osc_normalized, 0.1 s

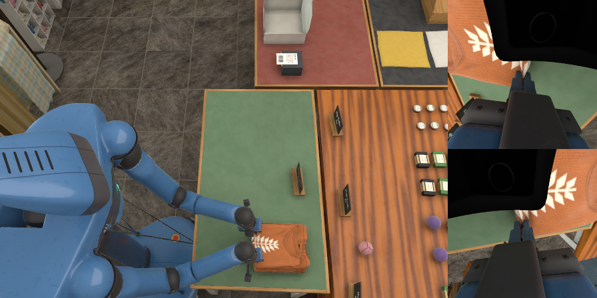R 546 -60 92, 19 3 -98, 97 13 19, 7. L 542 61 91, 19 -2 -98, -98 8 -19, 7. Base. Camera 500 -308 1699, -6 43 -90, 100 4 -5

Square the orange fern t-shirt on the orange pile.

[0.000, 0.000, 0.000, 0.000, 0.000, 0.000, 0.85, 0.000, 0.000, 0.000, 0.000, 0.000, 0.000, 0.89, 0.000, 0.000, 0.000]
